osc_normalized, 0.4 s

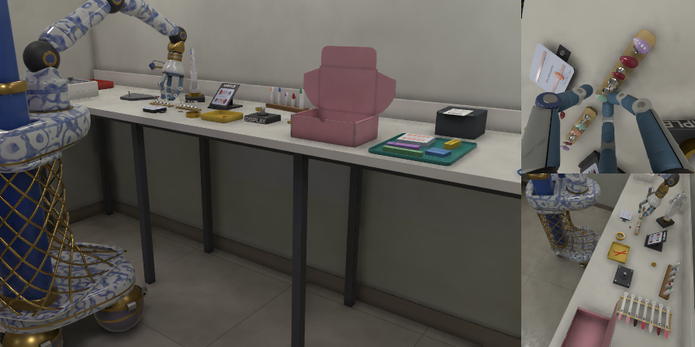R 511 -242 839, -25 9 -96, 90 -34 -27, 18, tips 0 -34 147, 7 4 147, -7 4 147. Base. Camera -1387 -1100 1153, 92 23 -30, 24 -97 -1

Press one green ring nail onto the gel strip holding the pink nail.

[0.000, -0.003, 0.002, 0.000, 0.000, 0.000, 0.82, 0.000, 0.040, 0.000, 0.000, 0.000, 0.000, 0.000, 0.000, 0.000, 0.000, 0.000, 0.000]
